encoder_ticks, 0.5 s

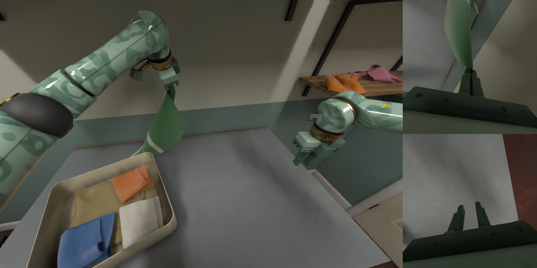R joints 120 64 -119 107 -112 94 11, 454 -355 178, 0 0 -100, -1 -100 0, 26. L joints 99 17 -64 71 99 -116 20, 657 114 358, 50 -3 -87, 79 42 44, 3. Torso joints 333. Base. Head 0 40. Camera 153 0 559, 77 0 -64, 0 -100 0
3408,2781,691,3264,776,3122,2178,26,3179,2245,1317,2854,3178,732,2271,3,333,0,0,2048,2049,2503

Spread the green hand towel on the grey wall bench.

3408,2781,691,3264,776,3122,2179,26,3195,2106,1313,2753,3150,766,2211,1,333,0,0,2048,2049,2503
